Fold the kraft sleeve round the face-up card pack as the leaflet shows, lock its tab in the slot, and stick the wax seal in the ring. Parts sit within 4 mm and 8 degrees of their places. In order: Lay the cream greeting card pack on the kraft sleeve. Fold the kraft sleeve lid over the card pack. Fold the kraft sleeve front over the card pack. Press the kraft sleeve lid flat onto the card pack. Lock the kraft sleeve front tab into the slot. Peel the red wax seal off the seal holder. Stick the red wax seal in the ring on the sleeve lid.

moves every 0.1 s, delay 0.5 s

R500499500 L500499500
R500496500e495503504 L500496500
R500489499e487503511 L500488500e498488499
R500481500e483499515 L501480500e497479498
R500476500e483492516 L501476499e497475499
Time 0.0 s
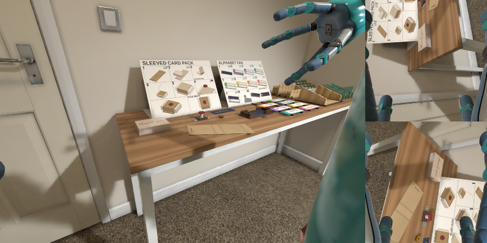C522 R552494331416553509491470595126t500427623i572500623m500572623r428500623e621521285 L456507276540536584576537447126t500573623i573500623m500427623r427500623e411535183 E453522

R501475499e485489515 L500475499e498475499
R500477500e486489512 L500478500e498477498
R500484500e485492508 L500485500e500481495
R500493500e487499506 L500493500e500490495
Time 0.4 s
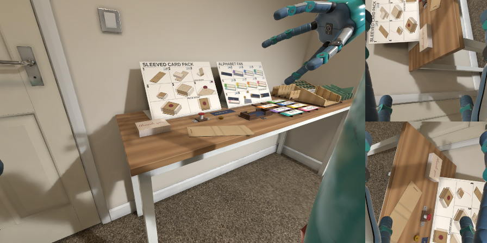C522 R552493331416553509491470595126t500427623i572500623m500572623r428500623e618524288 L456506276540536584576537447126t500573623i573500623m500427623r427500623e411536183 E453522

Re493502504
hold
hold
hold
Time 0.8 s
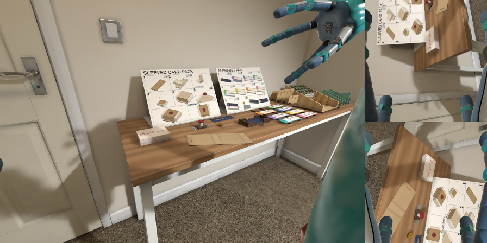C522 R552493331416553509491470595126t500427623i572500623m500572623r428500623e611530294 L456506276540536584576537447126t500573623i573500623m500427623r427500623e409535183 E453522

hold
B500500497
B500500491
B500500482
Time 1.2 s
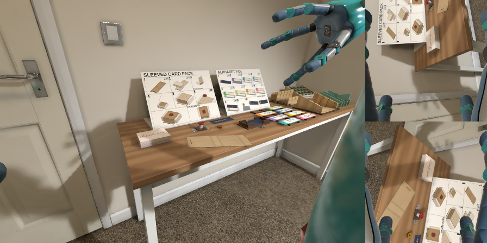C522 R552494331416553509491470595126t500427623i572500623m500572623r428500623e608531296 L456507276540537584576537447126t500573623i573500623m500427623r427500623e409534182 E453522

L501499499 B500500474
R502498499 B500499467
B500498461
R500499500 B500498456
R501499499 L501499500 B500497450
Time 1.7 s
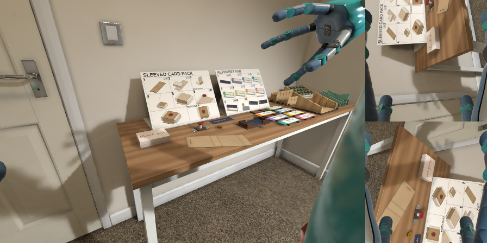C522 R552494331416553509491470595126t500427623i572500623m500572623r428500623e608531296 L456507276540536584576537447126t500573623i573500623m500427623r427500623e409534182 E453522

B500496445
B501495439
B500494434
B500493431
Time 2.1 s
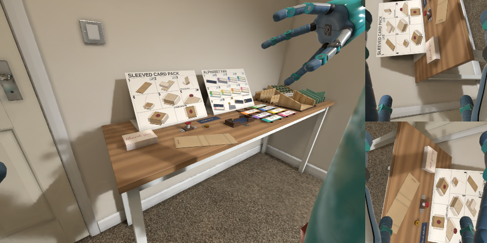C522 R552494331416553509491470595126t500427623i572500623m500572623r428500623e608531296 L456507276540536584576537447126t500573623i573500623m500427623r427500623e409534182 E453522

B500491427
B500490425
R501499500 B499489421
B500487419
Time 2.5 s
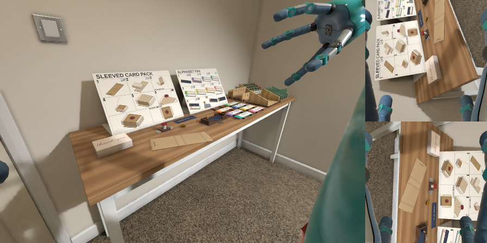C522 R553494331416553509491470595126t500427623i572500623m500572623r428500623e608531296 L456507276540536584576537447126t500573623i573500623m500427623r427500623e409534182 E453522

L501498500 B500485418
B500484417
L500499500 B501482416
B502480416
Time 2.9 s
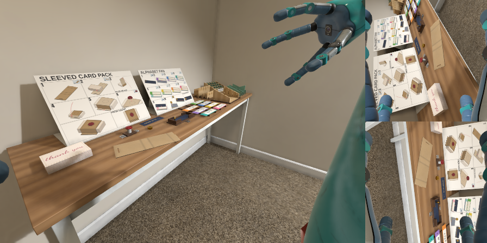C522 R553494331416553509491470595126t500427623i572500623m500572623r428500623e608531296 L456507276540537584576537447126t500573623i573500623m500427623r427500623e409534182 E453522

B503478419
B504478418
B505476423
B505474433
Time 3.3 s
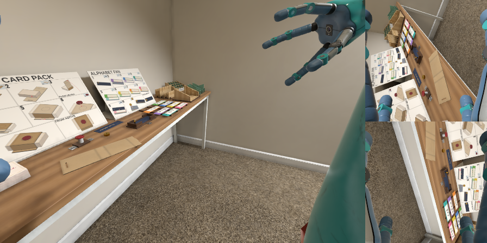C522 R553494331416553509491470595126t500427623i572500623m500572623r428500623e608531296 L456507276540537584576537447126t500573623i573500623m500427623r427500623e409534182 E453522

B504473437
B504472439
B503470444
B502469446
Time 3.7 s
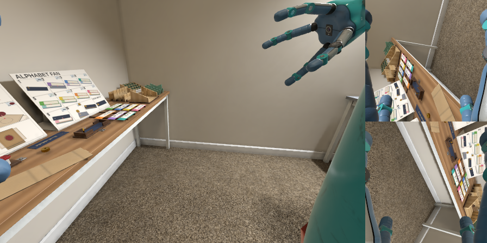C522 R553494331416553509491470595126t500427623i572500623m500572623r428500623e608531296 L456507276540536584576537447126t500573623i573500623m500427623r427500623e409534183 E453522

R500499500 B501468449
B501467455
B501466458
B500465464
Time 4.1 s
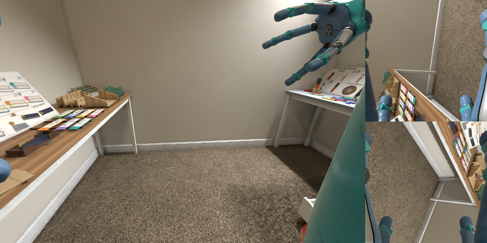C522 R553494331416553509491470595126t500427623i572500623m500572623r428500623e608531296 L456507276540536584576537447126t500573623i573500623m500427623r427500623e409534183 E453522

L500499499 B500464475
B499463477
R500499500 B499462483
B499462486
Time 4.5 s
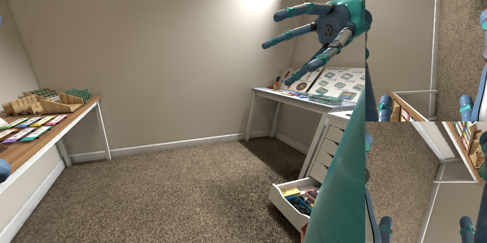C522 R553494331416553509491470595126t500427623i572500623m500572623r428500623e608531296 L456507276540536584576537447126t500573623i573500623m500427623r427500623e409534182 E453522

hold
B499461504
R500499500 B501461511
B504461521
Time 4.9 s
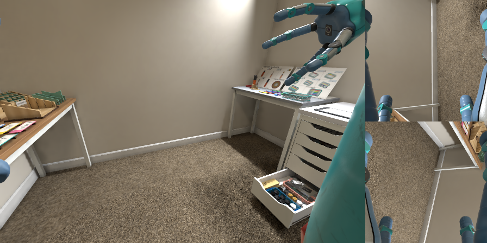C522 R553494331416553509491470595126t500427623i572500623m500572623r428500623e608531296 L456507276540536584576537447126t500573623i573500623m500427623r427500623e409534182 E453522

L499499500 B508461538
R499499500 B511462555
R498499500 L499499499 B513463569
B516464580
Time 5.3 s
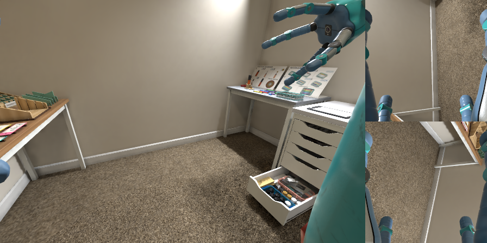C522 R553494331416553509491470595126t500427623i572500623m500572623r428500623e608531296 L456507276540536584576537447126t500573623i573500623m500427623r427500623e409534182 E453522

R499499500500499500500 B519466588
L499499500 B521468594
B523469600
L500499499 B526472605
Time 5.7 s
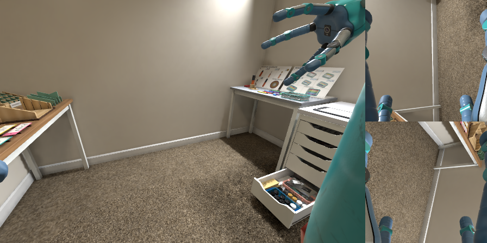C522 R552494331416553509491470595126t500427623i572500623m500572623r428500623e608531296 L456507276540536584576537447126t500573623i573500623m500427623r427500623e409534182 E453522

B528475609
B529476612
R500499500 B530479614
B531482613
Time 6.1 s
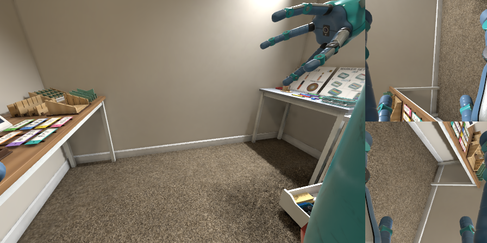C522 R552494331416553508490470595126t500427623i572500623m500572623r428500623e608531297 L456507276540536584576537447126t500573623i573500623m500427623r427500623e409534182 E453522

B531485613
L499499500500499500500 B532487614
B532490609
B531492606
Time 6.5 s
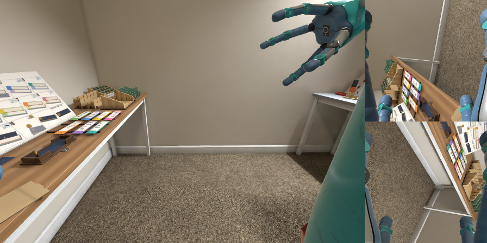C522 R552494331416553508490470595126t500427623i572500623m500572623r428500623e608531297 L456507276540536584576537447126t500573623i573500623m500427623r427500623e409534181 E453522

B530494604
L501499499 B529496598
B528498590
B526500580
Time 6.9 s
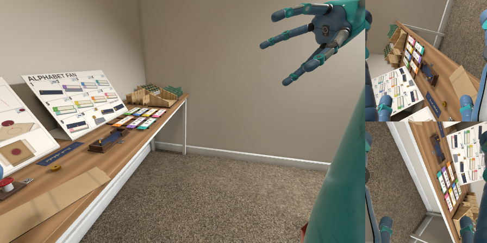C522 R552494331416553508490470595126t500427623i572500623m500572623r428500623e607531297 L456507276540537584576537448126t500573623i573500623m500427623r427500623e409534182 E453522

B523501569
R501499499 B519502554
L501499500500501500500 B515504541
B511505528
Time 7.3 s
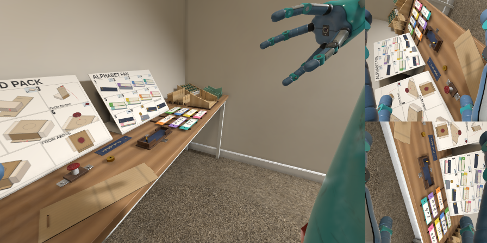C522 R552494331416553508490470595126t500427623i572500623m500572623r428500623e607531297 L456507276540537584577537448126t500573623i573500623m500427623r427500623e409534182 E453522

R502499499 B507506515
R503499499500501500500
R503498498
hold
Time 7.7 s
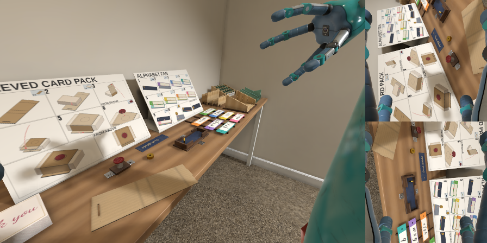C522 R552494331416553508490470595126t500427623i572500623m500572623r428500623e608531296 L456507276540537584577537448126t500573623i573500623m500427623r427500623e409534181 E453522

hold
L500499501
hold
hold
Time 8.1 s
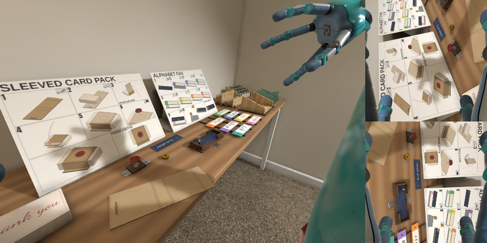C522 R552494331416553509491470595126t500427623i572500623m500572623r428500623e608531296 L456507276541537584576537447126t500573623i573500623m500427623r427500623e410533181 E453522

hold
hold
B500500500 E508509
E529532
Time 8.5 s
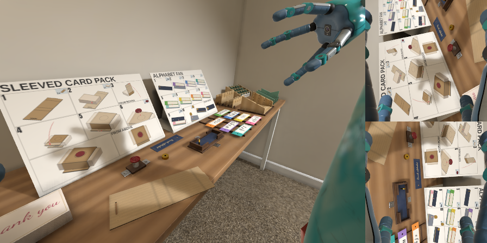C522 R552494331416553509491470595126t500427623i572500623m500572623r428500623e608531296 L456507276540537584576537447126t500573623i573500623m500427623r427500623e409534182 E453522

E556560
E574580
E574580
E553557
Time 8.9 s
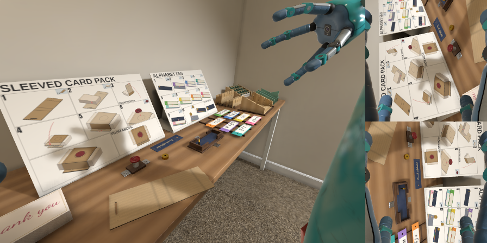C522 R552494331416553509491470595126t500427623i572500623m500572623r428500623e608531296 L456507276540537584576537447126t500573623i573500623m500427623r427500623e409534182 E453522

hold
hold
hold
hold
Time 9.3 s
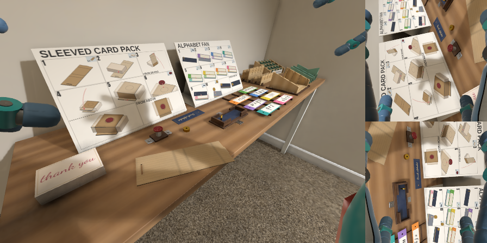C534 R571489321419553524509470595126t500427623i572500623m500572623r428500623e619526277 L466503285555537575565537434126t500573623i573500623m500427623r427500623e403529201 E464534

hold
hold
hold
Ri503500499r497500499
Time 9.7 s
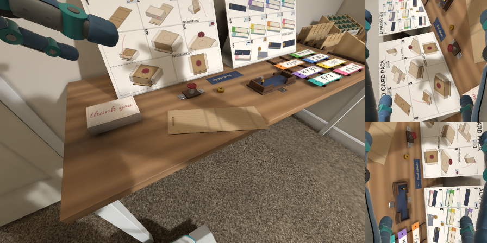C545 R586485309424553538526470592126t500427623i572500623m500572623r428500623e626522257 L477498292568537564552537423126t500573623i573500623m500427623r427500623e399525221 E474545

Ri510500495r490500495
Ri512500494r488500494
Ri518500489r482500489
Ri516500489r484500489
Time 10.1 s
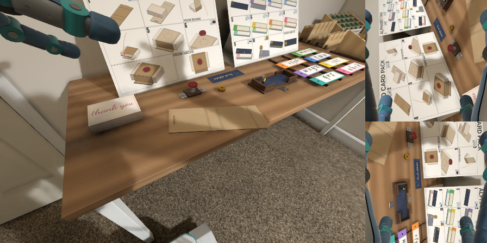C545 R586485309425553539526470592126t500427623i572500623m500572623r428500623e626522257 L477498292568537564552537423126t500573623i573500623m500427623r427500623e399525221 E475545

Ri511500492r489500492
Ri506500495r494500495
hold
Ri501500499r499500499
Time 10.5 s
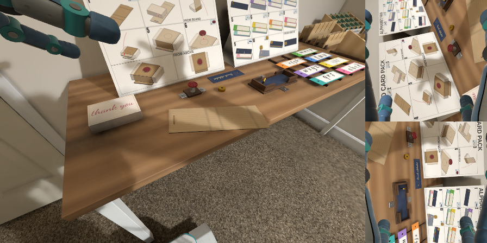C545 R586485309425553539526470592126t500427623i580500620m500572623r420500620e626522257 L477498292568537564552537423126t500573623i573500623m500427623r427500623e399525221 E475545

Lt500490504i494500503m500506503r506500503
Ri502500498r498500498 Lt500463509i484500506m500516506r516500506
Lt500436504i465500509m500535509r535500509
Lt500420487i456500506m500544506r544500506
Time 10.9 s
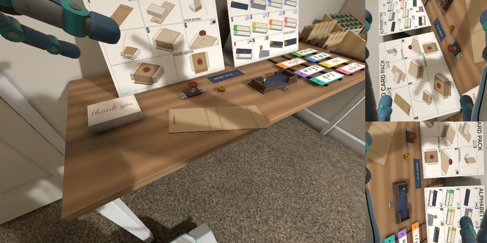C545 R586485309425553539526470592126t500427623i595500610m500572623r405500610e626522257 L477498292568537564552537423126t500573623i573500623m500427623r427500623e399525221 E475545

Lt500438480i458500502m500542502r542500502
hold
Li492500499m500508499r508500499
Lt500498498i496500498m500505498r504500498
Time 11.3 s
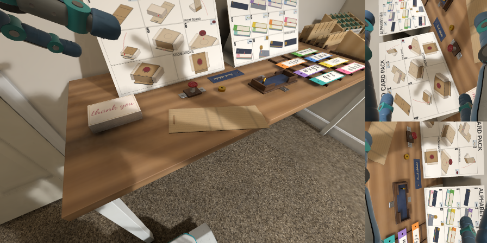C545 R586485309425553539526470592126t500427623i595500610m500572623r405500610e626522257 L477498292568537564552537423116t500562628i568500625m500432625r432500625e399525221 E475545

Lt500501501i495500491m500508490r505500491
Lt500511506i493500476m500512475r507500476
Lt500515508i500500467m500503463r500500467
Lt500518509i505500471m500505467r495500471
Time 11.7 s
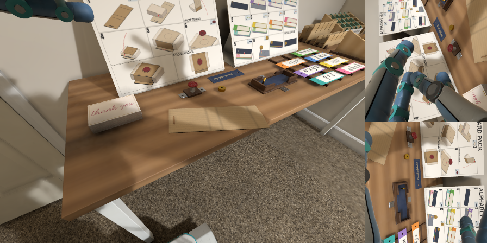C545 R586485309425553539526470592126t500427623i595500610m500572623r405500610e626522257 L477498292568537564552537423000t500483615i524500631m500476632r476500631e399525221 E475545

Lt500513507i507500482m500504477r493500482
Lt500505501m500498491
Lt500503501i503500496m500497496r497500496
R500499500500500501500t500503500m500498500 L500499500501500500500
